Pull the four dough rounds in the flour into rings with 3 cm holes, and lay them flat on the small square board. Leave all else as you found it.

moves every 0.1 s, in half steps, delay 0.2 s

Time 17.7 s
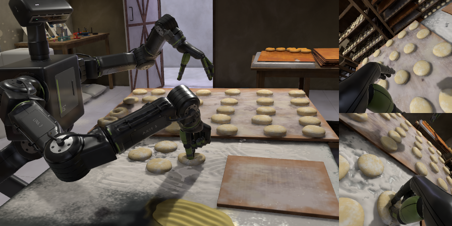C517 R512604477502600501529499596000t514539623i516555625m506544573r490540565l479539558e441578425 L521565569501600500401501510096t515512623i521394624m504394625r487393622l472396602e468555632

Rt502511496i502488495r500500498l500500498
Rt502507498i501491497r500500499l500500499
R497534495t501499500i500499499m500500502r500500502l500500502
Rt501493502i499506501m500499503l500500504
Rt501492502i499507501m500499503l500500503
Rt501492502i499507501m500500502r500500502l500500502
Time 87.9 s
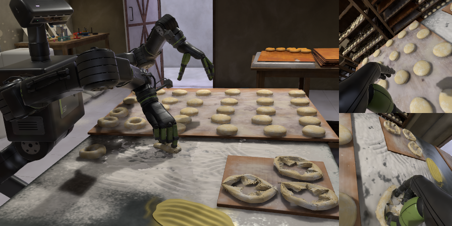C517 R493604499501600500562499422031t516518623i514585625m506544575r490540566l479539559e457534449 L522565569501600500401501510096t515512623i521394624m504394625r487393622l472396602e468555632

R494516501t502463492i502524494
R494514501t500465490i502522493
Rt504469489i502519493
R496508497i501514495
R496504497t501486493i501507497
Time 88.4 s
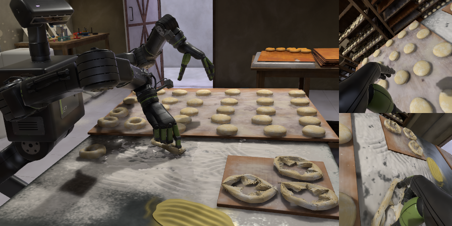C517 R493605499500600500562500422080t517482621i516610621m506544575r490540566l479539559e457534449 L522566569501600500401501510096t515512623i521394624m504394625r487393622l472396602e468555632

R496502497t497513505i499481506m500500499r500500499l500500499
R497494499t496535510i500462507m500500497r500500497l500500498
R497488499t498550508i501448503l501500497
R496488497t499543504i502457498m500500497r500500497
R496490497t500532500i502473495m500500497r500500497l501501497
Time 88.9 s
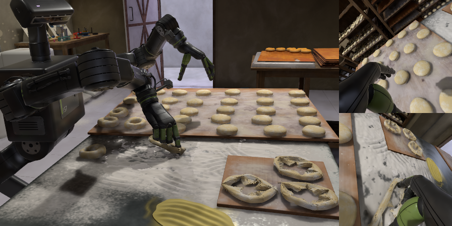C517 R493603499500600500562499422047t516501627i516582628m506544572r490540564l479539558e457533449 L522565569501600500401501510096t515512623i521394624m504394625r487393622l472396602e468555632

R499490498t502531488i503477488m500500497r500500497
R499492498t503541480i505466484m500500497r500500497l500500498
R497492499t503533482i505470486m500500497r500500497l500500498
Rt503525487i504477490m500500497l500500498
R500494500t501496502i498512505m500500507r500500507l500499506
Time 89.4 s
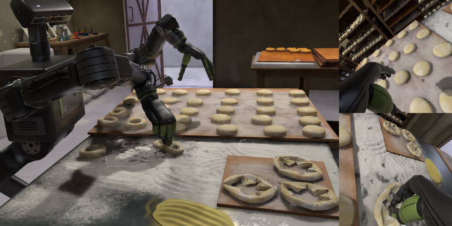C517 R493601499500600500562500422000t514538622i518545620m506544568r490540560l479540554e456532448 L522566569500600500401501510096t515512623i521394624m504394625r487393622l472396602e468555632

Rt502498501i498510504
Rt502512496i500498499m500500505r499501504l500500504
Rt500502500i499504501m500500502r499501502l500500501
R497488499t501509498i501494498m500500498r500501499l500501499
R496472497t501505499i501497499m500500497r500500497l501500497
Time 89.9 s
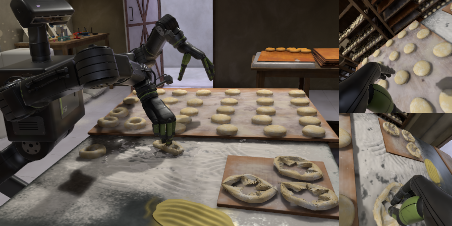C517 R493601499500600500562500422000t515539623i517551623m506543573r490540565l479539559e456532448 L522566569501600500401501510096t515512623i521394624m504394625r487393622l472396602e468555632

R498474497t501506498i501495498r500500497
Rt500496502i499505502m500500502r500500502l500500501
Rr500500502l500500502
Rt500497501r500500502l500500503
R497498499r500500501
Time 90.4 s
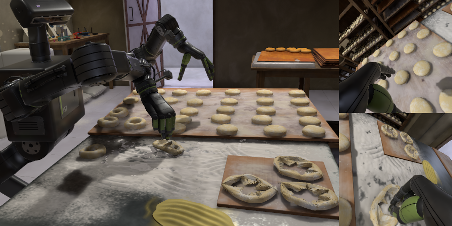C517 R493597499500600500562500422000t515539624i517554625m506543572r490540564l479539557e455530448 L522565569501600500401501510096t515512623i521394624m504394625r487393622l472396602e468555632

R497498499500470500500i500501500
R499496498500430500500
R498496497501408497500e453510421
R498498497501402497500
R499498498499402498500e443524418
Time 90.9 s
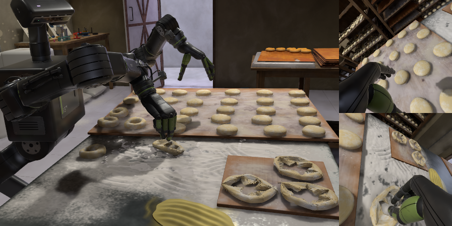C517 R493597499500600500590500456000t515537624i516557626m506544574r490540566l479539559e449531437 L522566569500600500401501510096t515512623i521394624m504394625r487393622l472396602e468555632

R499498498500402500500
R499496498502408499500e446524441
R499496498501416497500e457512460
R501498497501430497500
R509500491502462499500
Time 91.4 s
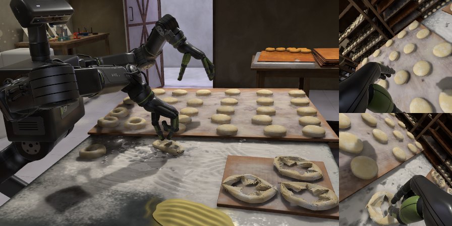C517 R493597499499600499594501535000t515537624i516557626m506544574r490540566l479539559e435537421 L522566569500600500401501510096t515512623i521394624m504394625r487393622l472396602e468555632

R510506485
R504516491
R499524498
R498524501
R498522501t500491500i499508500
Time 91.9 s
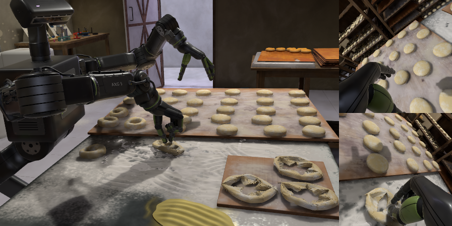C517 R494600497500600500583500556000t515537624i516557626m506544574r490540566l479539559e434540418 L522566569500600500401501510096t515512623i521394624m504394625r487393622l472396602e468555632

R498518501t500477500i499521500
R497514499t500469499i499529499
Rt500469498i499530498
Rt500474498i500525498
Rt500482498i500517498
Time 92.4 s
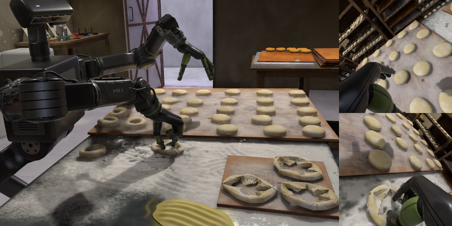C517 R494603497501600500583499556031t515515623i515578624m507544574r490540566l479539559e434542418 L522565569501600500401501510096t515512623i521394624m504394625r487393622l472396602e468555632

Rt500494501i500501501
R497506499t500509502i500486502m500500498r500500499l500500499
R497504499t501517502i501479501m500500497r500500497l500500497
R497498499t501517500i501481499m500500497l501500497
R497492499t501513499i501486498m500500497r500500497
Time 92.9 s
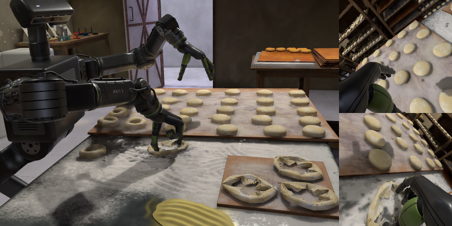C517 R495603497500600500583500556036t515511624i515579625m507544573r490540565l479539558e434542419 L522566569500600500401501510096t515512623i521394624m504394625r487393622l472396602e468555632

R497492499t501512498i501489498m500500497r500500497l501501498e498490501
R497490499t500510499i500491499m500500497l501500498
R498488501t500509499i500492499m500500497r500500497l500500498
R498488501t499498502i498505503m500500506r500500505l500499504
Rt499496501i499506502m500500506
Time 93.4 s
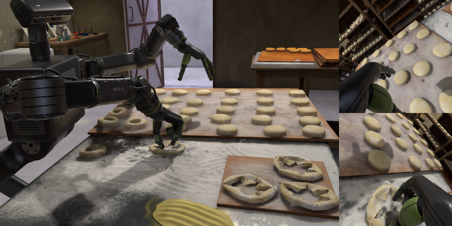C517 R494602497500600500583500556008t516529623i516560623m507544568r490540561l479539555e434540419 L522565569501600500401501510096t515512623i521394624m504394625r487393622l472396602e468555632

Rt500502500i500499500m500500504r500500503l500500503
Rt500500501i500502501m499500502r500500502l500500501
R498492501t500500501l500500501
R498478501i499505501
R498472501
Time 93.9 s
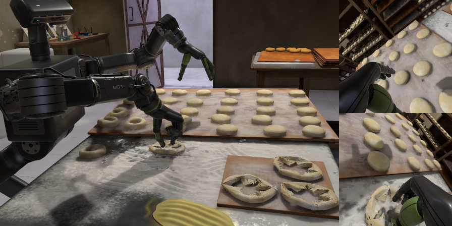C517 R494601497500600500583500556011t515528624i516564625m506543573r490540565l479539559e434540419 L522566569500600500401501510096t515512623i521394624m504394625r487393622l472396602e468555632

R498482501
hold
hold
R479498487t500496500i500504500
R461498476t500491500i500508500
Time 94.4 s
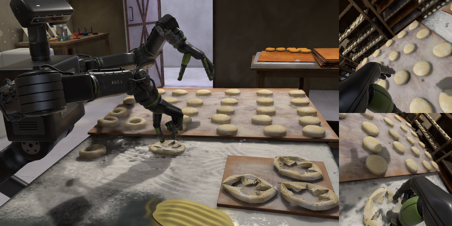C517 R494597497500600500583500556014t515526625i515567625m506543574r490540566l479539560e433539419 L522566569501600500401501510096t515512623i521394624m504394625r487393622l472396602e468555632

R461504471t500492500i500508500
R469512478
R482522489
R494528497
R498526501
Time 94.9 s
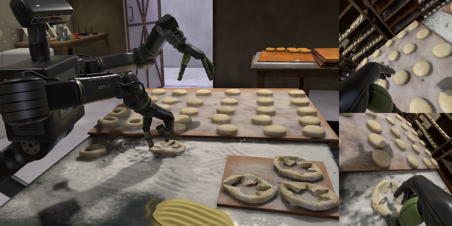C517 R486599491500600500583500556026t515518625i515575625m506543574r490540566l479539560e425542413 L522565569501600500401501510096t515512623i521394624m504394625r487393622l472396602e468555632

R498520501
R498510501
hold
hold
Rt500507500i500495500
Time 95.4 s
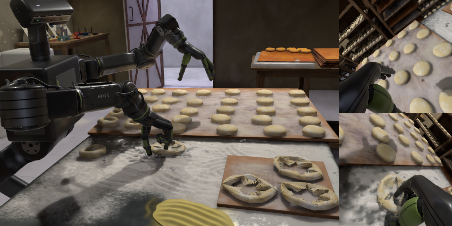C517 R486604491500600500583500556027t515518625i515576625m506543574r490540566l479539560e426544413 L522565569501600500401501510096t515512623i521394624m504394625r487393622l472396602e468555632

hold
Ri500495500
Rt500506500i500495500
Rt500506500i499495500
Rt500506500i499495500
Rt500507499i500495500
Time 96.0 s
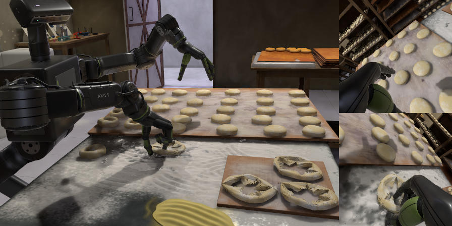C517 R486604491500600500583500556018t515523625i515569626m506543574r490540566l479539560e426544413 L522565569501600500401501510096t515512623i521394624m504394625r487393622l472396602e468555632

Rt500507499i500494500
Rt500507499i500494500
Ri500493500
Rt500505500i501492500
Rt500505500i501491499
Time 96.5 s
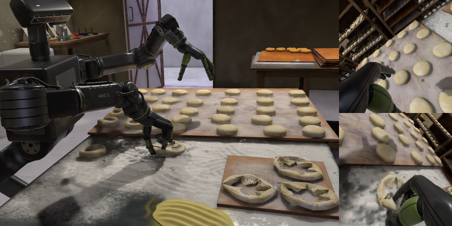C517 R487604491500600500583500556010t515529625i515565626m506543574r490540566l479539560e426544413 L522566569500600500401501510096t515512623i521394624m504394625r487393622l472396602e468555632

Rt501506500i502489499
Rt501508499i501494498
Rt501507498i501492498
Rt501509498i502489497m501500498r500500498l500501498
Rm501500497r500500497l501500497
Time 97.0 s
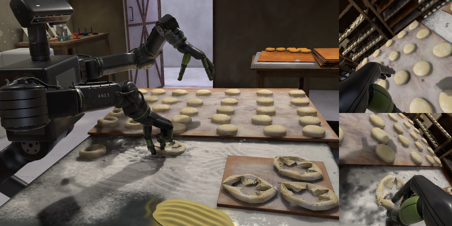C517 R487604491500600500583500556006t515531625i516560626m506543574r490540566l479539560e426544413 L522566569500600500401501510096t515512623i521394624m504394625r487393622l472396602e468555632

hold
Rm500500497r500500497l500500498
Rm500500497l500501498
hold
R497496499r499501498
R498470501e497480502
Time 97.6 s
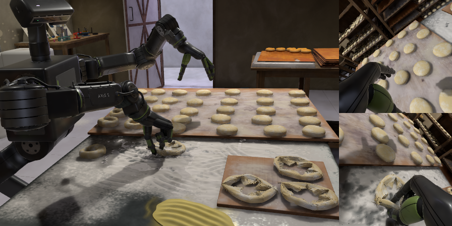C517 R487604491500600500583500556003t515533625i516557627m507543570r490540562l479540556e426544413 L522566569501600500401501510096t515512623i521394624m504394625r487393622l472396602e468555632

R501438502m500501499
R511414503503508496500t501507498
R523404501505518493500
R543408492506524490500
R561420482507526487500e502470512
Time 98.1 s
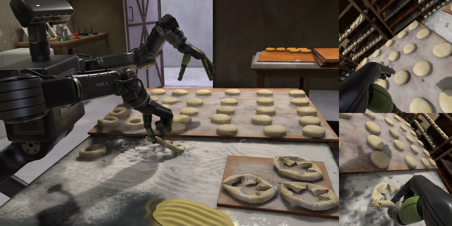C517 R489590491502600501585498552002t514534625i517556626m507544568r490541561l479540555e425537414 L522565569501600500401501510096t515512623i521394624m504394625r487393622l472396602e468555633

R572436469506526485500
R579452461506528485500
R585466455506528485500
R587476451503528485500
R587484451503528485500e522496515
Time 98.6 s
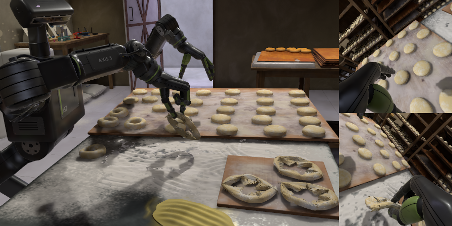C517 R508572484515599505594484529001t514534625i517556626m507544568r490541561l479540555e427533417 L522565569501600500401501510096t515512623i521394624m504394625r487393622l472396602e468555632

R587490451502528483500e526496518
R587496451502528483500e532504521
R587502454500528484500e537508525
R581508457498526485500i500494498e538510527
R574508464499522487500e538512527
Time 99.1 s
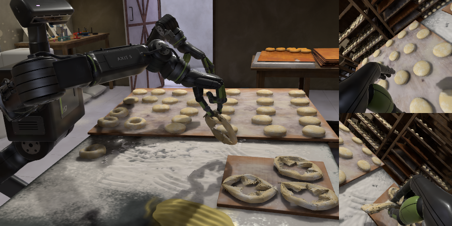C517 R534569470530596501595470503000t514534625i517555626m507544568r490541561l479540555e436533422 L522566569501600500401501510096t515512623i521394624m504394625r487393622l472396602e468555633

R557508471499518489500e532512524
R543508478499514489500e524510519
R531506485498510492500
R520506491498508497500
R506518494500504500500
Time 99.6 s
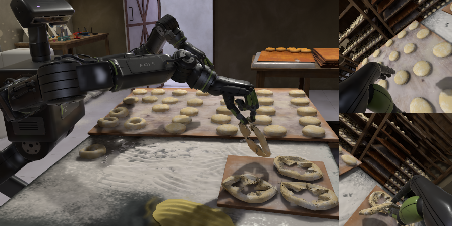C517 R551572461539592494591461487000t514535624i516555626m507544568r490541561l479540555e443536428 L522565569501600500401501510096t515512623i521394624m504394625r487393622l472396602e468555633

R491532500500502504500
R471542505501500511500
R454546507503500514500
R448554509503500517500
R449564510504500519500e490510487
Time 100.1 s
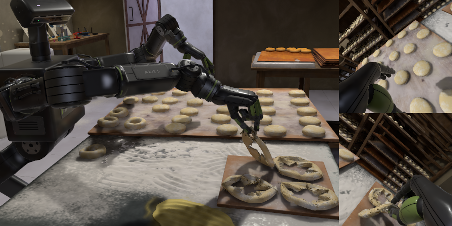C517 R549580461534594494593466484000t514535624i516555626m507544568r490541561l479540555e443539426 L522566569500600500401500510096t515512623i521394624m504394625r487393622l472396602e468555633

R463566507503500517500e497510495
R477558504502500515500
R488548502502500512500
R494534501502500508500
R497518502t501502499i500499499m500499502r500500501l500500501
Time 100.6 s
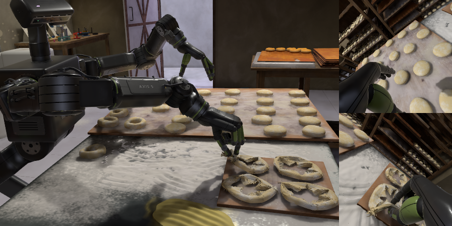C517 R538598462518598497597481483000t514535624i516554626m507544568r490541561l479540555e442543425 L522566569500600500401500510096t515512623i521394624m504394625r487393622l472396602e468555632

Rt500496500i499507500m500499504r500500502l500499502
Rt501492500i499512500m500500502r500500505l501498503
Rt501492500i499513500m500500502l501499503
Ri499510500m500500502r500500502
Rt500498500i499504500r500500501
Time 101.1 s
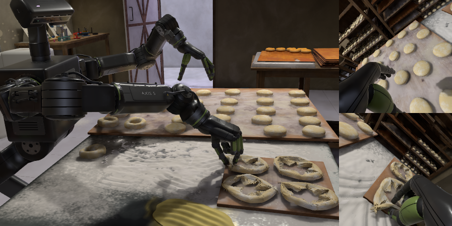C517 R538601463517599497597483483008t515530624i516562625m507544571r490540564l479539558e443544425 L522565569501600500401501510096t515512623i521394624m504394625r487393622l472396602e468555632

Rm499500502l500500501
Ri500499500
Rm500500501
Rm500500501
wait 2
R498494501500504504500t500488500i500512500
R497492504500510509500t500484500i500516500
R498492508501516511500i500514500
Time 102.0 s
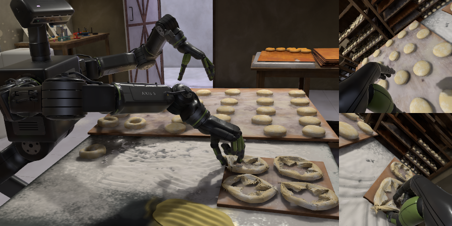C517 R538601462515599497597485481017t515525624i515570626m506543574r490540566l479539560e443543425 L522565569501600500401501510096t515512623i521394624m504394625r487393622l472396602e468555632

R499492510504520511500
R499494510504524511500
R499496510504526511500
R499500510504526511500
R499502510504526511500e522492531
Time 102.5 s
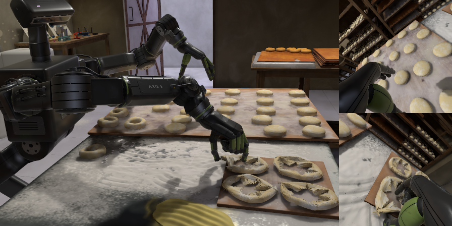C517 R537600465504600499592496462038t515510624i515583626m506543574r490540566l479539560e449541432 L522566569501600500401501510096t515512623i521394624m504394625r487393622l472396602e468555632

R498502508505522509500e517490527
R498502505503518505500
R504502503
R514500504501502502500
R517500502
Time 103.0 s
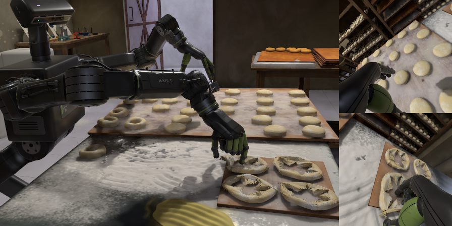C517 R537601467497600502584503446039t515510624i515583626m506543574r490540566l479539560e453540438 L522566569500600500401501510096t515512623i521394624m504394625r487393622l472396602e468555633

R517500502
R515498503
R515498503
R514498501
R512498500
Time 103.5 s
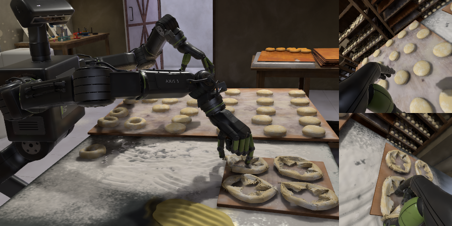C517 R542601467496600502584504446039t515510624i515583626m506543574r490540566l479539560e456542442 L522566569501600500401501510096t515512623i521394624m504394625r487393622l472396602e468555633

hold
hold
R490492499t501501500
R483484498
R486470499
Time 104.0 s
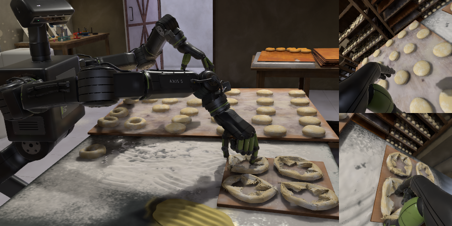C517 R544601468497600502584504446039t515510624i515583626m506543574r490540566l479539560e457542443 L522566569500600500401501510096t515512623i521394624m504394625r487393622l472396602e468555633

R493462499
R497472499
Rt499499500
hold
hold
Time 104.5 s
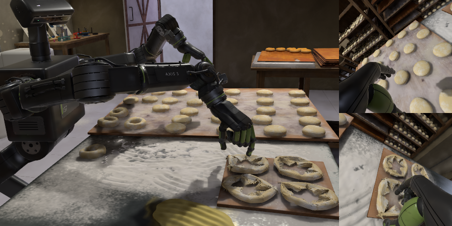C517 R542595467497600502584504446038t516511624i515583626m506543574r490540566l479539560e455539442 L522565569501600500401501510096t515512623i521394624m504394625r487393622l472396602e468555633

R498488501
R498474501t500494500i500506500
R496456500t500482500i500518500
R489440501t500479499i500518499e493470504
R477420504i500515497e486462499
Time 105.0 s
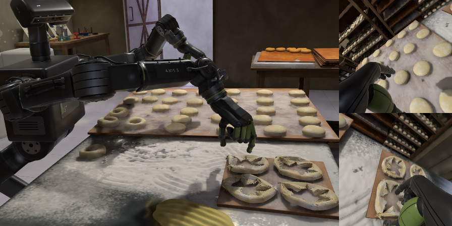C517 R542590467497600502584504446049t515504625i515591626m506543574r490540566l479539560e455537442 L522566569500600500401500510096t515512623i521394624m504394625r487393622l472396602e468555633

R464408509e478456494
R451408511e472454491
R444416515
R451436511
R464458509
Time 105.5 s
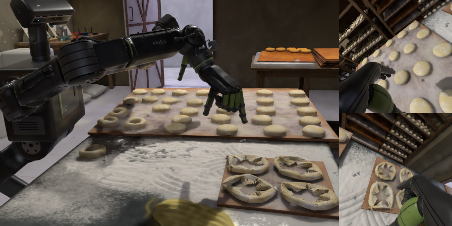C517 R530565470497600502584503446069t515488623i515601625m506543574r490540566l479539560e448525439 L522566569501600500401501510096t515512623i521394624m504394625r487393622l472396602e468555633

R480480505
R494492501
hold
hold
hold
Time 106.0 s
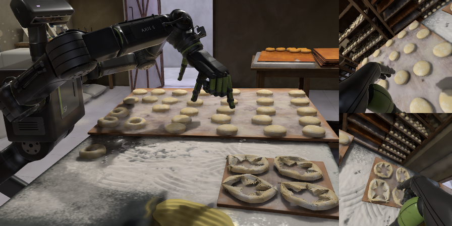C517 R527561471497600502584504446069t515488623i515601625m506543574r490540566l479539560e445523438 L522566569500600500401500510096t515512623i521394624m504394625r487393622l472396602e468555632

hold
hold
hold
hold
hold
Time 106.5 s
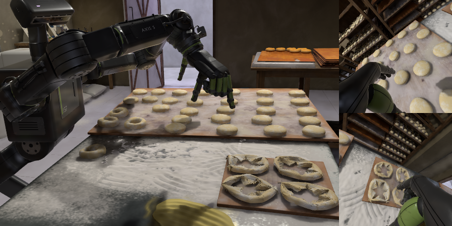C517 R527562471497600502584504446069t515488623i515601625m506543574r490540566l479539560e445523438 L522566569500600500401501510096t515512623i521394624m504394625r487393622l472396602e468555632

hold
hold
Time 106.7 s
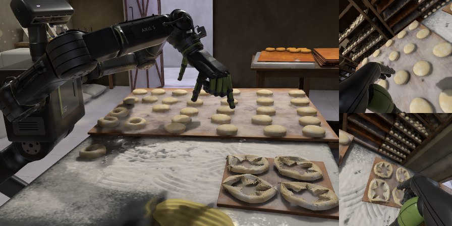C517 R527562471497600502584504446069t515488623i515601625m506543574r490540566l479539560e445523438 L522566569500600500401501510096t515512623i521394624m504394625r487393622l472396602e468555632

hold
hold
hold
hold
hold
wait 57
done
